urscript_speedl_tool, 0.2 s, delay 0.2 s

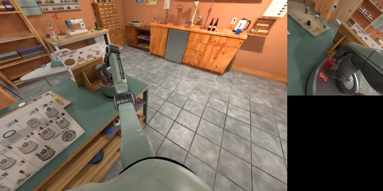R -313 472 658, 0 100 -1, -93 0 38, 33, tips 20 30 149, 31 82 150, 9 82 150, -13 48 79. Base. Head 21 45. Camera 638, 0 71 71, 100 0 0

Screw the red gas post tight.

speedl(in_tool([0.042, -0.020, -0.001, 0.00, 0.00, 0.00]), a=5)
rq_move(182)
set_thumb([0.000, 0.000, 0.000])
set_index([0.000, 0.000, 0.000])
set_middle([0.000, 0.000, 0.000])
set_ring([0.000, 0.000, 0.000])
set_base([0.000, 0.000, -0.01])
set_head([0.00, 0.00])
